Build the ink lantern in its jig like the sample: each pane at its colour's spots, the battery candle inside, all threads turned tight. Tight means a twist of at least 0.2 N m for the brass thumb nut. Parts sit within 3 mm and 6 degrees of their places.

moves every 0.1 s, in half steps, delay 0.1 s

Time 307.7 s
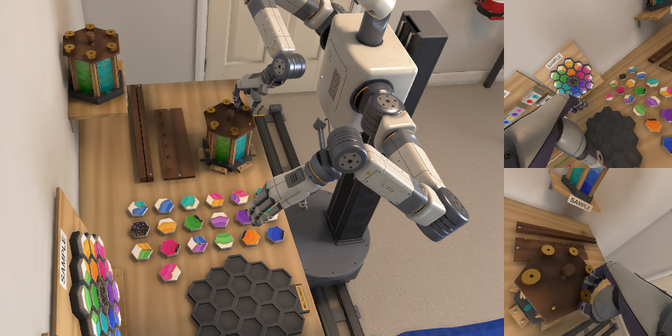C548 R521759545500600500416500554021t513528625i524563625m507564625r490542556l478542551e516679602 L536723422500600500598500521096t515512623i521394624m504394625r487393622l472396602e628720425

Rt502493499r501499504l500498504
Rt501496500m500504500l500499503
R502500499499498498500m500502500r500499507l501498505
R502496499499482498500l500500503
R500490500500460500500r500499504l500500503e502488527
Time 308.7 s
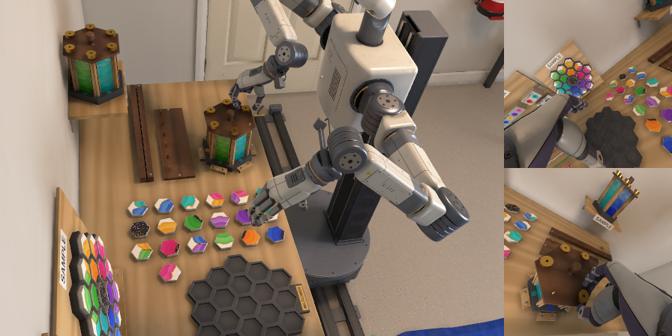C548 R521756545500600500400500504035t515522624i524571625m507571625r490540566l478540558e515678615 L537723422500600500598500521096t515512623i521394624m504394625r487393622l472396602e628720425

R500500500500392500500e492544619
R500500500500394500500l500499501
R500500500499396498500e503550602
R498502501499400498500e510536582
R498500501499410498500
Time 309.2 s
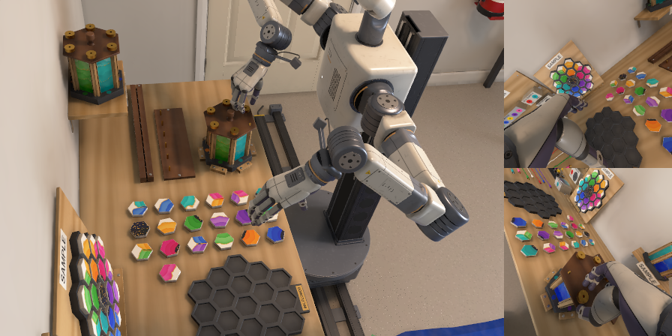C548 R521756545500600501436501423035t515522624i524571625m507571625r490540566l479539559e513689642 L536722422500600500598500521096t515512623i521394624m504394625r487393622l472396602e628720425

R500500500499416498500
R499500498497416499500e485566523
R497500499497416499500e471602509
R498504501500412500500t500505500i500495500m500496500e465614488
R498512501500404500500
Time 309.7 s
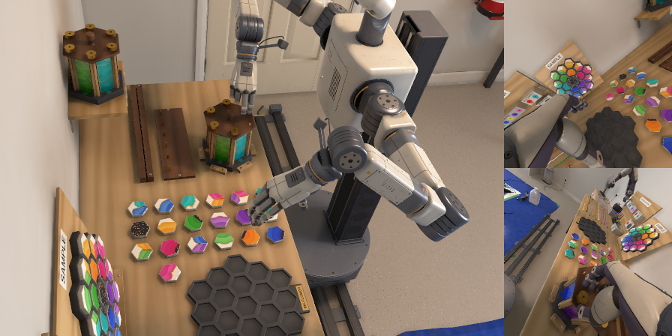C548 R521756545500600500504500400035t515522624i524571625m507571625r490540566l478539560e512702651 L537722422500600500598500521096t515512623i521394624m504394625r487393622l472396602e628720425

R500516500500404500500t500505500i500495500m500496500
R499514498500418500500t500505500i500495500m500496500
R502508499500450500500t500504500i500496500m500496501
R500504500500502500500t500504500m500496500
R500502500500548500500t500503499m499500500e512476532
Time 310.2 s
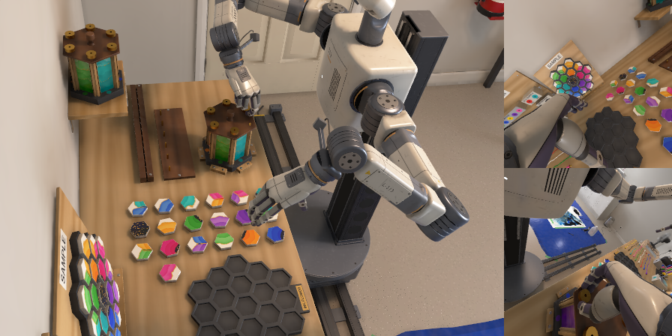C548 R521758545500600500567500426022t515528625i524564625m507565625r490540566l478539560e505719642 L536723422500600500598500521096t515512623i521394624m504394625r487393622l472396602e628720425

R500500500501580502500t501507498i499498499m500499499r500500497l501501498e521450550
R501500502499592503500i499497499e528432549
R500500500498592501500t502508498i499495498m500497499r500500497l501500497
R502500499498588501500t503506499r500500497l500500498
R501500497500588500500r500500497l500500498e513436495
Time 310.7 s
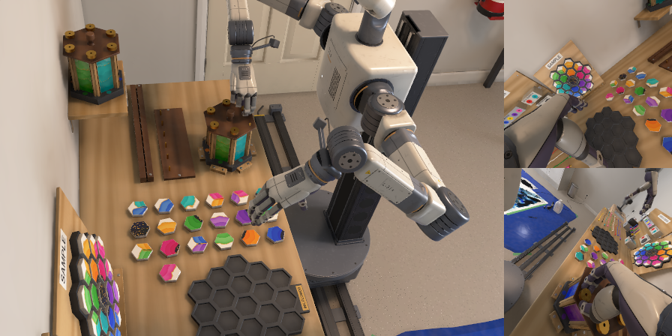C548 R521759546500600500513500401019t514530624i524564625m507564625r490540564l479540557e510708651 L537723422500600500598500521096t515512623i521394624m504394625r487393622l472396602e628720425

R502498499500588500500t503507499i499495499r500500497l500500498e508436477
R502498499500586500500t503508498r500500497l501501498
R502500499500590500500t504510498i499494499m500497499l501501498e494456440
R499500498500602500500r500501497l500501498
R499500498500612500500l500500498e491452388
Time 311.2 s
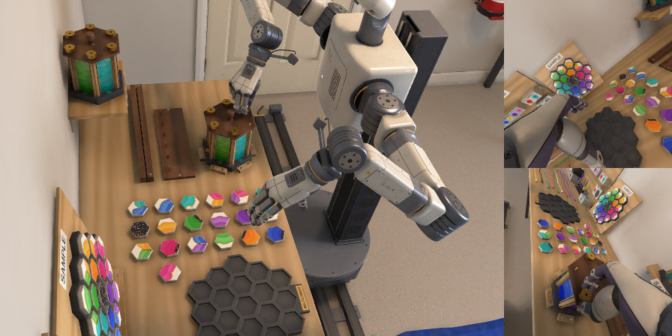C548 R521759546500600500443500418018t513530624i524563625m506564625r490540559l479540554e512694645 L536722422500600500598500521096t515512623i521394624m504394625r487393622l472396602e628720425

R499500498500618500500t505509498i499493498l500500498
R499500498502620499500e504460366
R499500498502622499500t507510497i499494498r500501499l500501499
R499500498503616501500t505507499i499496499m500498499
R499500498503598501500t501502500i499500500m500499500r499500500l500500501e511494412
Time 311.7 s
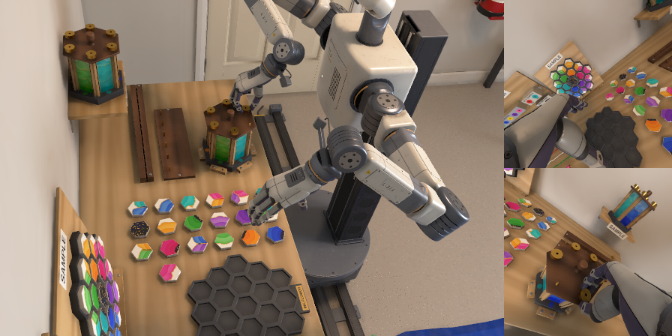C548 R521759546501600499400501501018t512530624i524562625m506563625r490541557l479541552e511685616 L537722422500600500598500521096t515512623i521394624m504394625r487393622l472396602e628720425

R501500502502572499500t498499500i500503500m500501500r500499501l500499501e517484440
R501500504502540499500t498497500i500505501m500503500
Rt500493500i500508500m500506500r500500501
Rt502493500i500508500m500506500r500500502l501499502
R499500498i500505500r500501505l501498503
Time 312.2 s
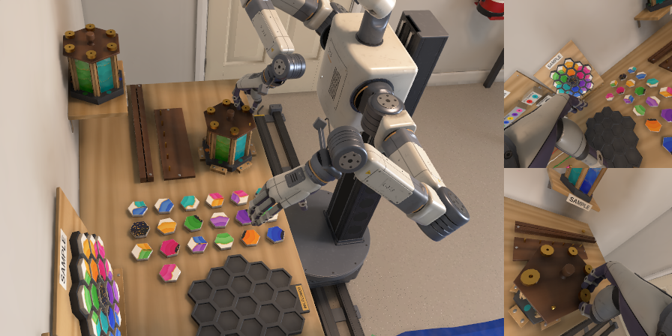C548 R521759546500600500414500552025t512526625i524567626m506567625r490540558l478540552e514682603 L537722422500600500598500521096t515512623i521394624m504394625r487393622l472396602e628720425

R499500498500500500500t502498500i500502500m500502500l501499505
Rr500500503
R502498499500492500500t501501500r500500502l500500503
R500494500500470500500r500500502
R500488500500442500500l500500502
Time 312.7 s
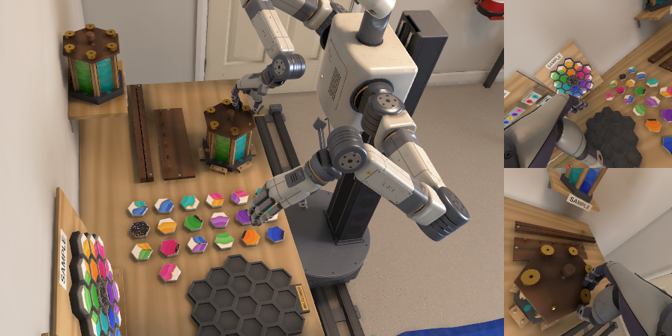C548 R521759545500600500414500550035t514522625i524572626m506571625r490541563l479539558e514682603 L537722422500600500598500521096t515512623i521394624m504394625r487393622l472396602e628720425

R499486503500412500500r500500502e494496579
R501488502499390498500e492506606
R501492502499380498500e491522626
R501496502500380500500r500499501e493540631
R500500500498382501500
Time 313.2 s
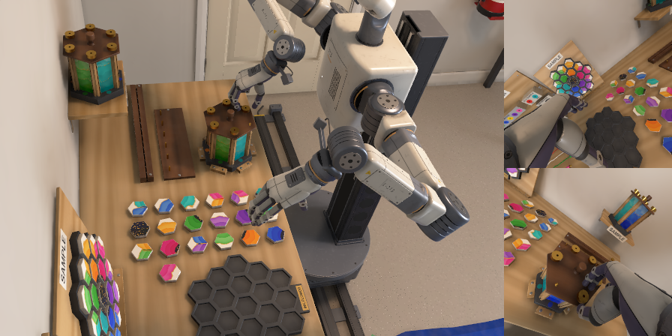C548 R521756545501600501402501478034t515522624i524572626m506572625r490541565l479539559e512683623 L537722422500600500598500521096t515512623i521394624m504394625r487393622l472396602e628720425

R500500500498386501500e506550616
R498500501497396499500e514534591
R498500501499406498500
R500500500499414498500
R499500498499416498500
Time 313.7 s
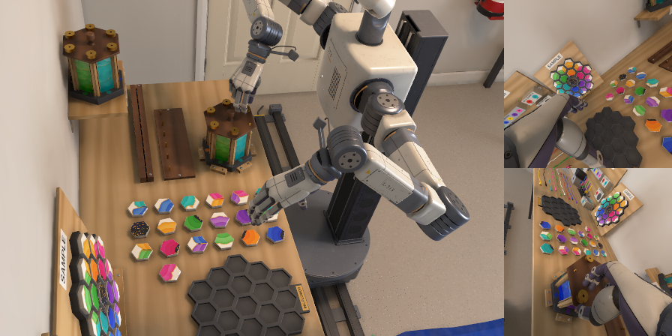C548 R521756546500600501452500412034t515522624i524572626m506572625r490540566l479539559e513693648 L536722422500600500598500521096t515512623i521394624m504394625r487393622l472396602e628720425

R497500499497416499500e483574511
R497504499498410501500t501503500i500498500m500499500e470612494
R498510501500402500500t501511498i499494499m500495499r500500498l500500499e464634467
R500516500500398500500t501504500i500498500m500498500r499500500l501500500e467614448
R500514500500408500500t500499500i500499500m500499500l501500500
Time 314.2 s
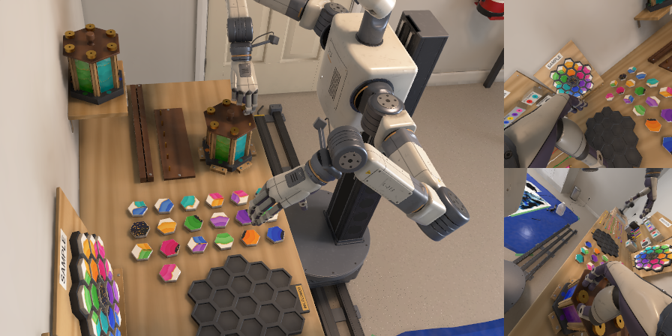C548 R521756546500600500532500405029t515525624i524570625m506570625r490540566l479539559e508714649 L537722422500600500598500521096t515512623i521394624m504394625r487393622l472396602e628720425

R501510497500430500500t499500501i500493501m500494501r500500501l500500501
R502506499500462500500t500501500i500499500m500499500
R500502500500486500500t501511498i499495499m500495499r500500498l500500499
Rt502522493i499492496m499492496r500500497l501500497
Rt503531488i498487495m499487494
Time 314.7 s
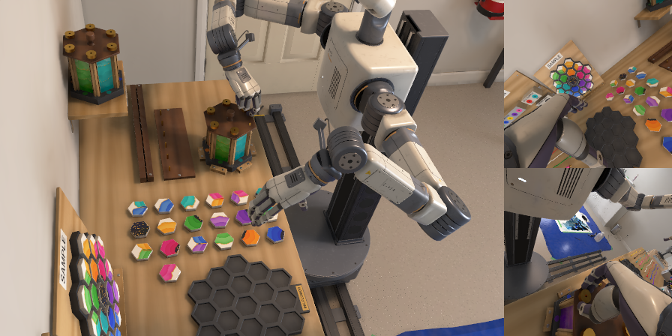C548 R521759545500600500573500432023t515528624i524565625m506566625r490540566l479539560e505724639 L536723422500600500598500521096t515512623i521394624m504394625r487393622l472396602e629719425

Rr500500497l501501497
R501498497500510500500i498488496m500488495r500500497l501500497
R501498497500534500500
R501498497501560502500r500500497l500500498e513480544
R501498497501574502500l500500498
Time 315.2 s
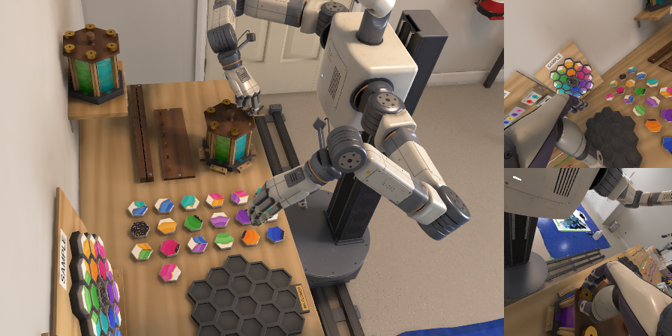C548 R521759546501600501568500426016t515532624i523562624m506564624r490540561l479539555e505724641 L536722422500600500598500521096t515512623i521394624m504394625r487393622l472396602e629719425

R499498496498576501500e517464545
R499500496498576501500t506528489m499487495r500501498l500501498
R497498497498568501500
R497498499498542501500t509528489m499486494r500501498
hold
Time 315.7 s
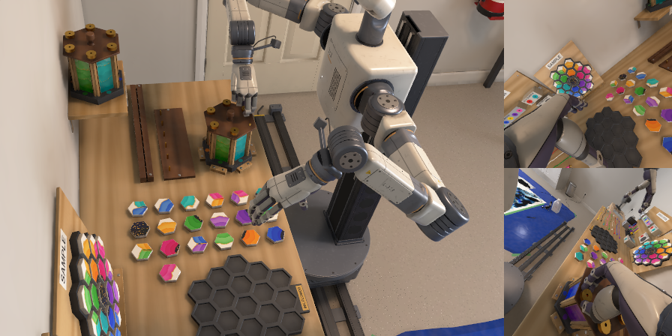C548 R522759546500600500513500401016t510532623i523561624m507565625r490540558l479540552e509716650 L537722422500600500598500521096t515512623i521394624m504394625r487393622l472396602e628720425

R495498498t511527489m499485494r499501499l500501499
hold
Rt512527489r499501499
R495500498500516500500
R495500498500538500500
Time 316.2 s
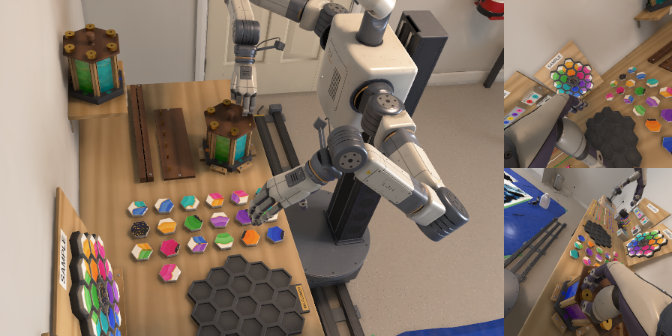C548 R522759546500600500506500400016t511532623i524561624m507565625r490541557l478541551e509716651 L537722422500600500598500521096t515512623i521394624m504394625r487393622l472396602e628720425

R496498500501538502500t512528488r500502499l500501500
hold
hold
R496498500500502500500
hold
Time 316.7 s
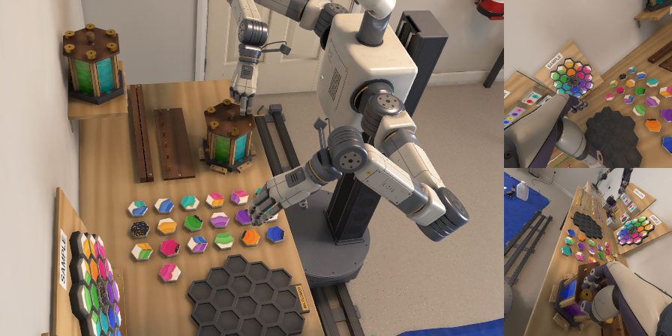C548 R522759546500600500487500401016t516532624i524562624m506564624r490543556l478542551e509713651 L537722422500600500598500521096t515512623i521394624m504394625r487393622l472396602e628720425

hold
R497500499500528500500
R497500499500550500500
R497498499501544502500t506527489i497488496
R495498498501522502500e498482490
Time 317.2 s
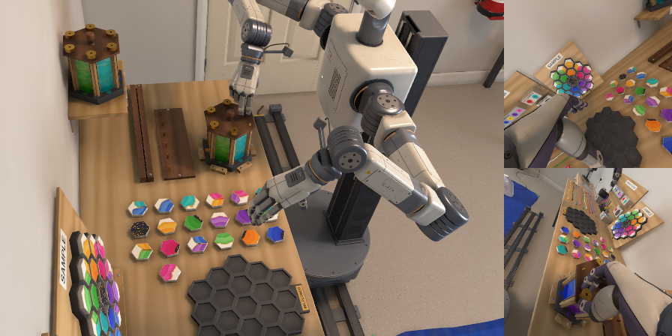C548 R522759546501600500472500404016t516532624i524562624m506564625r490543556l478542551e509712650 L537722422500600500598500521096t515512623i521394624m504394625r487393622l472396602e628720425

hold
hold
R494500500
hold
R494500500500514500500
